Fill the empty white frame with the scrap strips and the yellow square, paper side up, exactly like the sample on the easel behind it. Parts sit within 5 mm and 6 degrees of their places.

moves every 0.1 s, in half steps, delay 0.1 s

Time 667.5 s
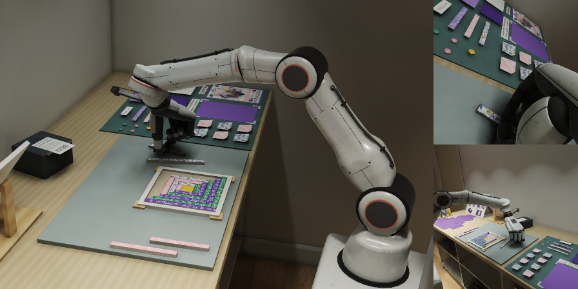C526 R471690634500600500545500589000t524550656i526580658m509562605r486557594l470555584e552600560

R503498500t501504497i501493497m500499495r500500496l501500496
Rt501506497i501493497r500500496l501501496
R501494501t501507497m500500495r500500496l501501496
R501492499m500500495r500500496l501501496
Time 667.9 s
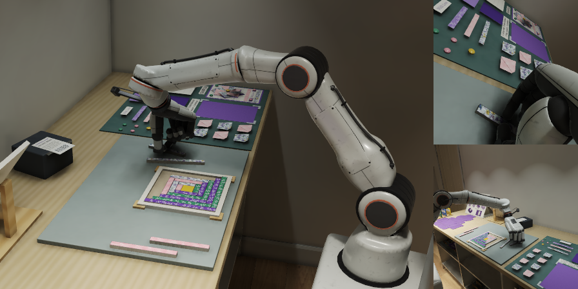C526 R471690634500600500545500590000t524549655i526579657m509561601r486557590l470556581e552600560

R501484499r500501496
R501478499500498500500m500500496r500501496l500501497
R503472489500490500500m500500496r500501496l500501497
R502472474500478500500
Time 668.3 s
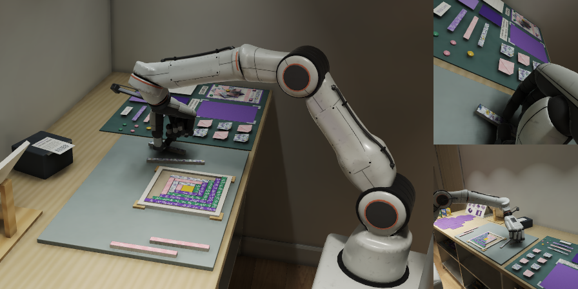C526 R471687633500600500544500590000t524549655i526579657m509561596r486558586l470557577e552599560

R501474456500460500500m500501496r500501496l500501497
R500480442500446500500
R502482435500438500500
R502486432500436500500m500502498r499502498l500501499
